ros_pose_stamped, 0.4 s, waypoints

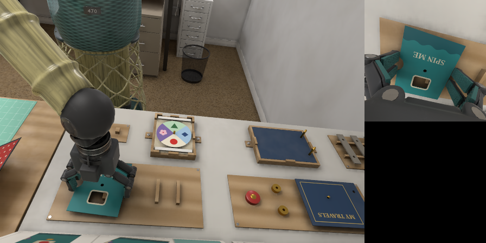R 844 26 16, 1 0 -100, 28 96 0, 112. Camera 1161 79 540, -68 25 -69, 22 97 13
pose: {position: {x: 0.8442, y: 0.0259, z: 0.0162}, orientation: {x: 0.143, y: 0.990, z: 0.002, w: 0.003}}
gripper: {position: 0.1120}

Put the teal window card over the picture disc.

pose: {position: {x: 0.8445, y: 0.0257, z: 0.0159}, orientation: {x: 0.143, y: 0.990, z: 0.002, w: 0.003}}
gripper: {position: 0.1050}
